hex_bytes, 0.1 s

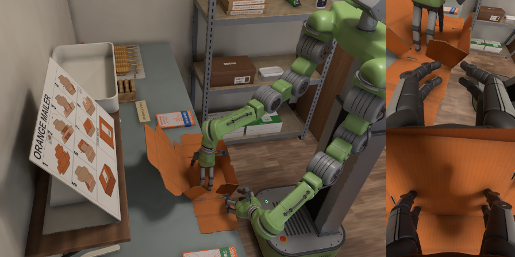R 65 1091 950, -14 99 -4, 25 0 -97, 126, tips 19 -74 147, 18 72 147, -18 74 147, -18 -74 147. L 197 1073 822, -32 50 81, 92 -3 38, 36, tips 18 26 147, 18 -26 146, -18 -25 146, -18 25 147. Base. Camera 1889, 2 66 75, 100 -3 0

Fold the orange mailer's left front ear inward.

7F18007918008008000F38008008008008008008008008008008008008377DF79881F7AF7F8AC880080D8008007F38008007F3800800800800800800800
